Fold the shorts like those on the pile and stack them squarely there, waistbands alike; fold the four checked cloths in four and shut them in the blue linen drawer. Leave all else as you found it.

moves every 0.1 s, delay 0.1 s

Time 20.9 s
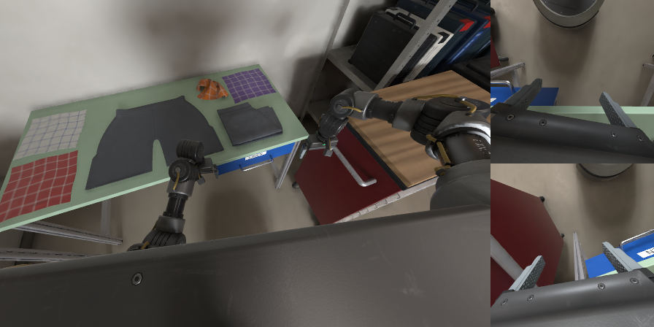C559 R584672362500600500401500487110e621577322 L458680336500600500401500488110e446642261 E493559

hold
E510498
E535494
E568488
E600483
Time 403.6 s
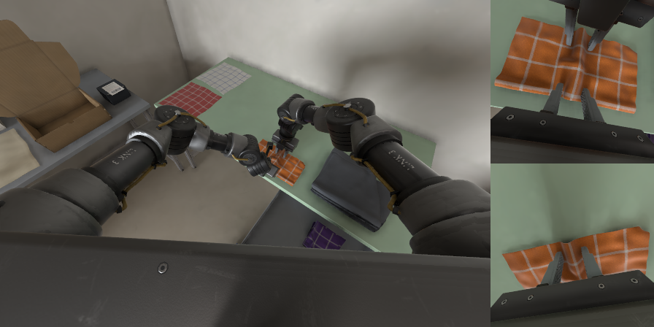C558 R549681377500600500579500439035e569580327 L535680356533584543579500439035e457587330 E503558

hold
R500503500
L500504501
R501503500499500500495 L500504501499501501494
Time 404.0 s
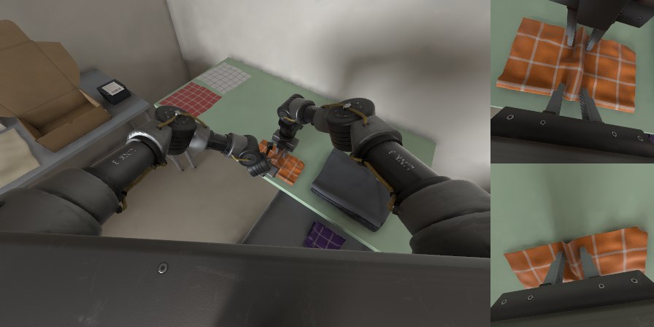C558 R549681377500600501579500439030e569580327 L535680356534583544579500439030e457587329 E503558

hold
L499503500
R500504500
R500504500500500500495 L500504500500500500495
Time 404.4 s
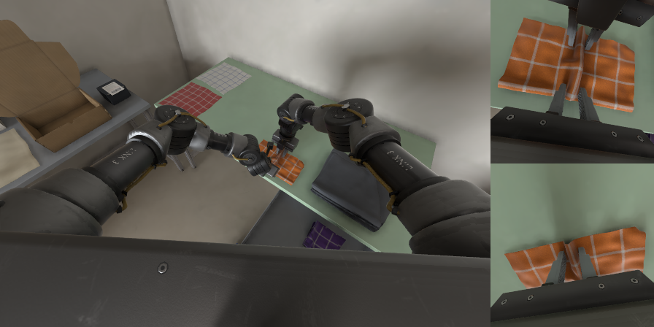C558 R550681377500600500579500439025e568580327 L535680356533584543579500439024e457587330 E503558

hold
R501503499500500500495 L500504500499500500495
hold
R501504500500500500492 L500503501499500501493
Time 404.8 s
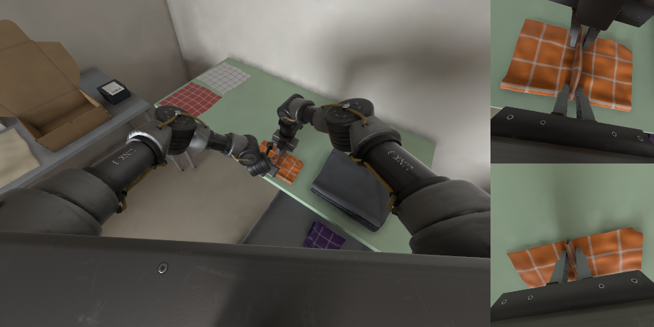C558 R550681377500600500579500439015e569580327 L535680356534584543579500439015e457587330 E503558

R501504500500500500492 L500503500500500501493
R500503500500500500495 L500503500500500500495
R500503500499500500495
R500504500499500500495 L499504501
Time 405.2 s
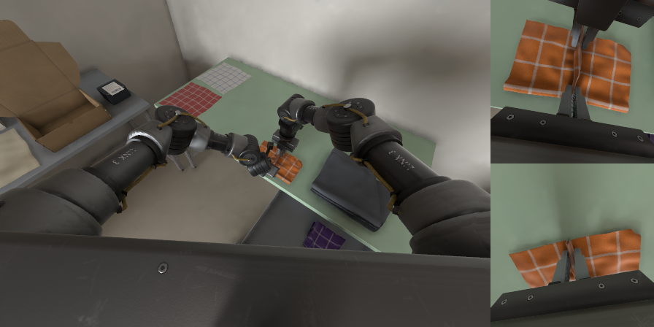C558 R549681377500600500579500439011e569580327 L535680356534584543579500439004e457587330 E503558

hold
hold
hold
R500501500 L499501501
R500497500 L499498501
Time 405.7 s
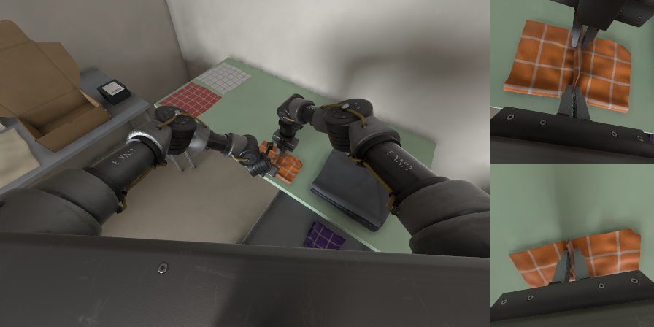C558 R549681377500600500579500439010e568580327 L535680357534583543579500439004e457587330 E503558

R501493500 L500493501
R501489499 L500489500
R501487499 L500487499
R500486499 L500486499
